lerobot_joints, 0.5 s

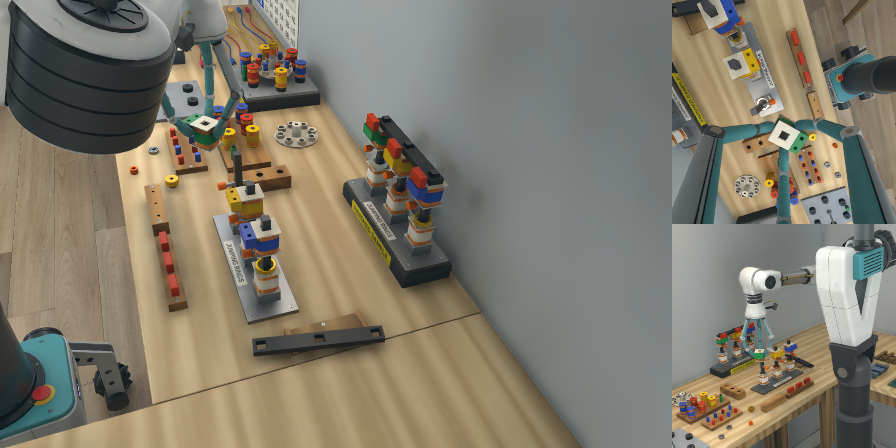R joints 63 41 -78 123 70 -97 -45, 466 -103 189, -1 0 -100, -56 83 0, 35, tips 0 -23 199, 22 13 199, -21 12 199. Torso joints 498. Base. Camera 285 -829 630, 39 65 -65, 89 -45 8
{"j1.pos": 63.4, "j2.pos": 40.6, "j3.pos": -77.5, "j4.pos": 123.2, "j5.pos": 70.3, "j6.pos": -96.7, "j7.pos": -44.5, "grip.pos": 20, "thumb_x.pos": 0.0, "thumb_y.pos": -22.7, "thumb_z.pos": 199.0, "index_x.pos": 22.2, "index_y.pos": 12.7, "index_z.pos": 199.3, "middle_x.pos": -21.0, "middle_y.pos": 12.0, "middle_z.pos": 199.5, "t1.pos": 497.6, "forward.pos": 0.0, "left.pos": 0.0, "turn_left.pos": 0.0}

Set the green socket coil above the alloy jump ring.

{"j1.pos": 66.4, "j2.pos": 43.0, "j3.pos": -77.9, "j4.pos": 122.0, "j5.pos": 73.1, "j6.pos": -95.7, "j7.pos": -71.2, "grip.pos": 12, "thumb_x.pos": 0.0, "thumb_y.pos": -19.9, "thumb_z.pos": 198.5, "index_x.pos": 14.0, "index_y.pos": 9.6, "index_z.pos": 197.3, "middle_x.pos": -12.6, "middle_y.pos": 8.9, "middle_z.pos": 197.3, "t1.pos": 497.6, "forward.pos": 0.0, "left.pos": 0.0, "turn_left.pos": 0.0}
